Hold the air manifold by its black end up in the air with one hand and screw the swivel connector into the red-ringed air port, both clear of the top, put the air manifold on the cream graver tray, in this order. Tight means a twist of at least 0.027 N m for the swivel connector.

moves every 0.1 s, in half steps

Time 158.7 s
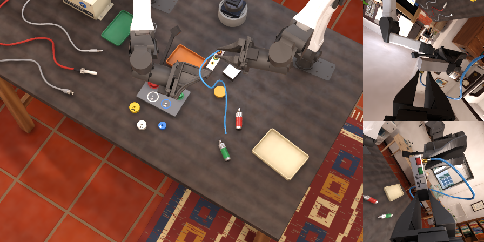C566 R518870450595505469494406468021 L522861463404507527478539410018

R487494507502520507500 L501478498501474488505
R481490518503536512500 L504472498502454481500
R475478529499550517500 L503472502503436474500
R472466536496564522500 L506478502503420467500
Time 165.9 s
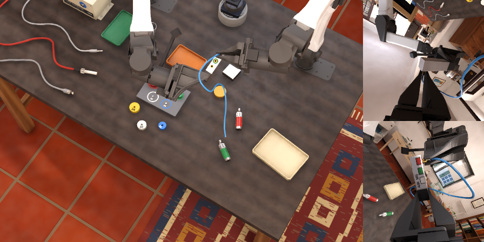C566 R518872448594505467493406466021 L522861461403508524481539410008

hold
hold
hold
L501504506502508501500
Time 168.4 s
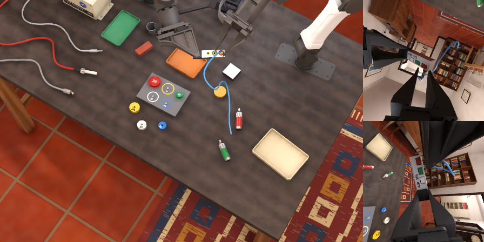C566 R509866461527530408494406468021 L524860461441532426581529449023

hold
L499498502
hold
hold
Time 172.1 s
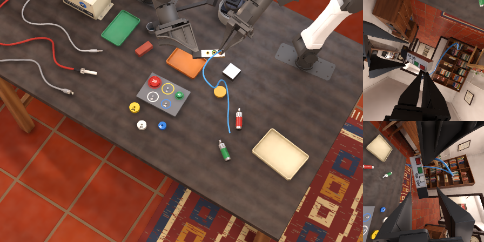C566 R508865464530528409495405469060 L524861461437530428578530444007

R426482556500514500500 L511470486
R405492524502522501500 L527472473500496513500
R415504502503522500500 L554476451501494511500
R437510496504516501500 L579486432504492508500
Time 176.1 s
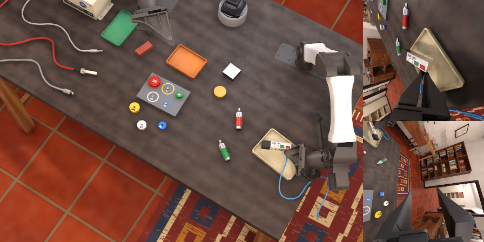C566 R490862469517528405490405470060 L579940417431572509572569496007

hold
hold
L498506499506498499500
L500512497507498498500
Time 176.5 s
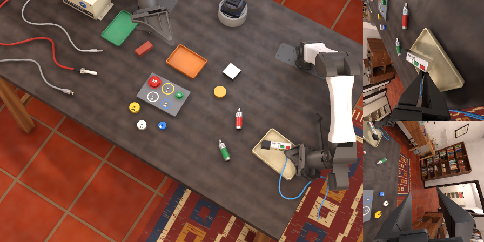C566 R490862469517528405490405470060 L579940417432572510572569497007

L504520495508498499500
L505524494508498499500
L501524496
L500520497
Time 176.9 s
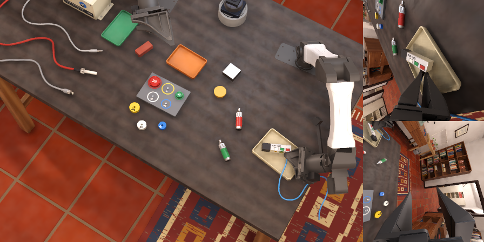C566 R490862469517528405490405470060 L579944417433573512573568500007

L500518497
L498518499
L499518502
L496518505504500501500
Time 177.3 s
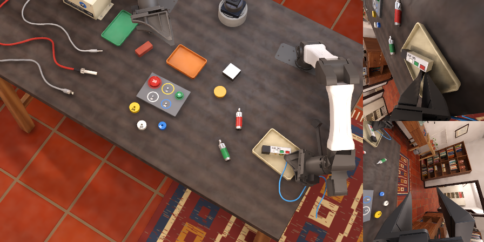C566 R490862469517528405490405470060 L580946416433573511573568499007

hold
L499510507
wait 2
L497508508504500498500
L498508506502498497500
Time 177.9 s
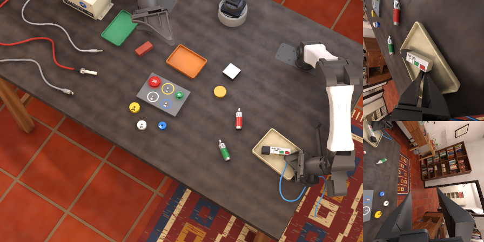C566 R490862469517528405490405470060 L579947416433573511573568499007

L499506504501498496500
L499506504499500494500
hold
L500506503499502494500
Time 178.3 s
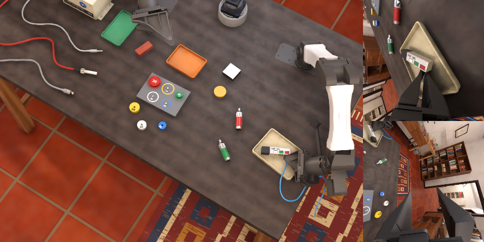C566 R490862469517528405490405470060 L579947416433574511574567500007

hold
hold
L500506503499502492500
L500506503497502490500
L502506504499502489500
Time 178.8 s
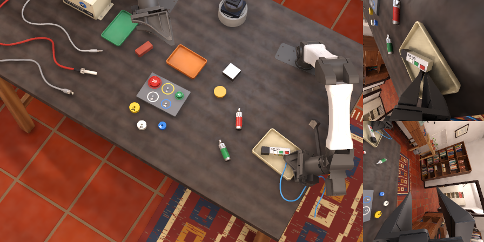C566 R490862469517528405490405470060 L579947416435575510575566500007

L502508504499502489500
hold
hold
L502506504499502494510
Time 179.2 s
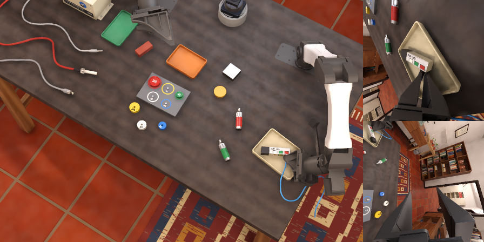C566 R490862469517528405490405470060 L579947416437577510577564500007

L502506504499502494508
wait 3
L504506501500502497500
L504504501498500499500
L508494499
L512482497
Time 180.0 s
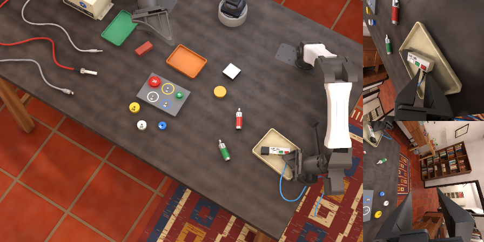C566 R490862469517528405490405470060 L579947416436576510577564500015

L524456496496502499500
L535428492493500499534
L539408490486500499500
L536398490482500501500
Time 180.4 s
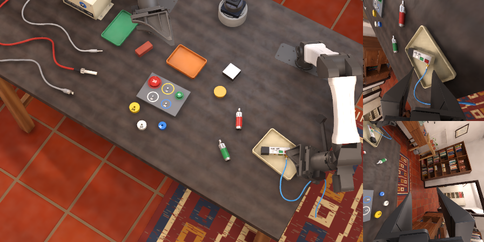C566 R490862469517528405490405470060 L584937415436576508576564498049

L527412495482500501500
L517434498484500500500
L510458500
L504474498493500502500
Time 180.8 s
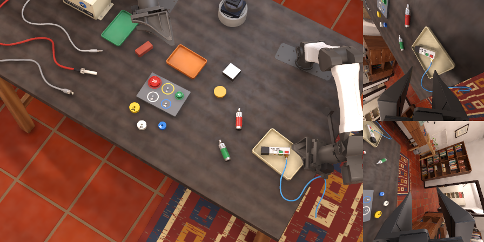C566 R490862469517528405490405470060 L586928415436577504576564494049

hold
hold
L502484497
hold
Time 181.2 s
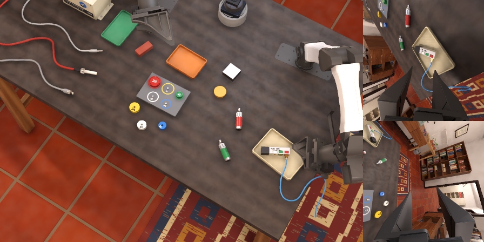C566 R490862469517528405490405470060 L587928415436576504576564494049

hold
hold
hold
hold
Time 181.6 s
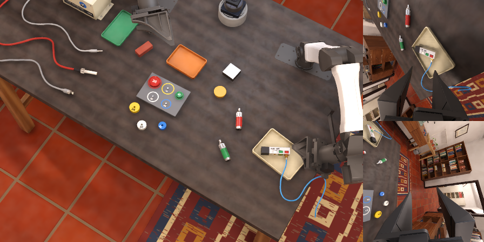C566 R490862469517528405490405470060 L587928415436576504576564494049

done
